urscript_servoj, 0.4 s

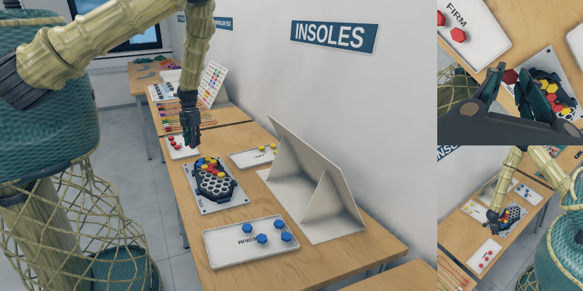R joints 118 12 38 122 -84 -39 58, 551 -3 107, 0 0 -100, 58 -81 0, 29. Torso joints 807. Base. Camera 329 -1034 641, 28 84 -47, 94 -34 -4
servoj([2.0581, 0.2137, 0.6704, 2.1253, -1.4747, -0.6822, 1.0138])
rq_move(190)
set_torso([0.807])
set_base([0.000, 0.000, 0.0000])

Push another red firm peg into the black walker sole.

servoj([2.1098, 0.3679, 0.5460, 2.2017, -1.5442, -0.6566, 0.9973])
rq_move(214)
set_base([0.000, 0.000, -0.0001])
